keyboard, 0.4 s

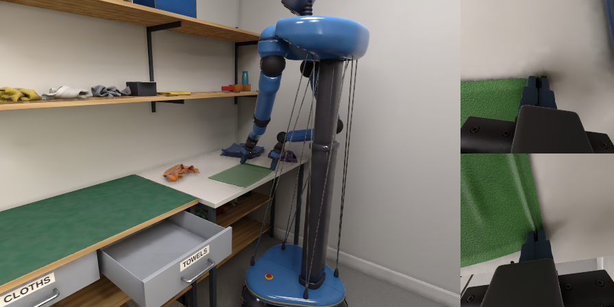R 290 562 1775, -21 96 17, 62 0 78, 4. L 93 563 1915, -31 89 34, 73 0 68, 7. Base. Camera 1383, 0 25 97, 100 -1 0

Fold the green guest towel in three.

R> a1 r5 s1 x2 L> a1 r6 s1
